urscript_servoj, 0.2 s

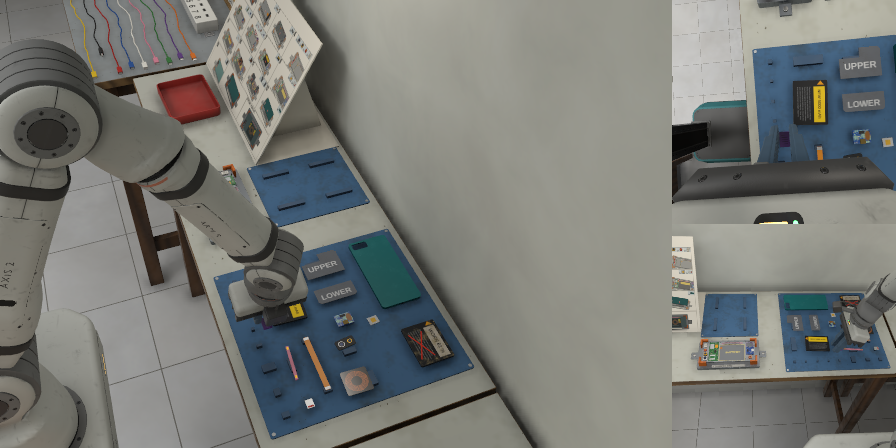R joints -1 19 132 35 35 -121, 435 81 59, -2 33 -94, 100 3 -1, 14. Torso joints 440. Camera 291 -598 965, 26 66 -71, 94 -35 2
servoj([-0.0160, 0.3271, 2.3010, 0.6158, 0.6189, -2.1109])
rq_move(222)
set_torso([0.440])

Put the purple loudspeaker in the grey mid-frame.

servoj([-0.1451, 0.3473, 2.2691, 0.6540, 0.5924, -2.0159])
rq_move(230)
